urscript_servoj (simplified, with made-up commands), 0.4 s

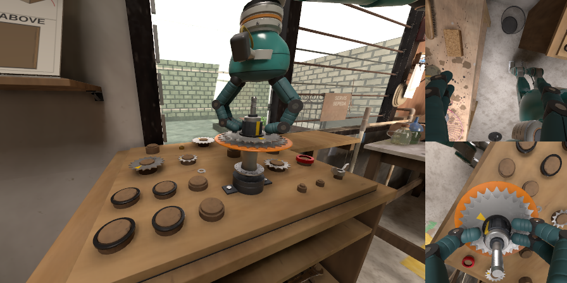R joints 103 89 -68 136 102 -86 40, 365 -234 122, 0 0 -100, 86 52 0, 41, tips 0 -29 129, 12 28 130, -12 28 130. L joints 59 137 -7 111 -39 102 -64, 301 367 361, 0 0 -100, 0 -100 0, 126, tips 0 75 145, 12 -74 147, -12 -74 147. Torso joints 404. Base. Head -30 16. Camera 180 -47 179, 83 -48 -27, -50 -87 0
right: servoj([1.8019, 1.5448, -1.1887, 2.3688, 1.7787, -1.5016, 0.7058])
right: rq_move(173)
right: set_thumb([0.000, -0.029, 0.129])
right: set_index([0.012, 0.028, 0.130])
right: set_middle([-0.012, 0.028, 0.130])
left: servoj([1.0382, 2.3915, -0.1277, 1.9412, -0.6858, 1.7835, -1.1083])
left: rq_move(0)
left: set_thumb([0.000, 0.075, 0.145])
left: set_index([0.012, -0.074, 0.147])
left: set_middle([-0.012, -0.074, 0.147])
set_torso([0.404])
set_base([0.000, 0.000, 0.0000])
set_head([-0.5219, 0.2768])

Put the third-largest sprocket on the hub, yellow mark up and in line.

right: servoj([1.8219, 1.5505, -1.1715, 2.3619, 1.8100, -1.5227, 0.7008])
right: rq_move(172)
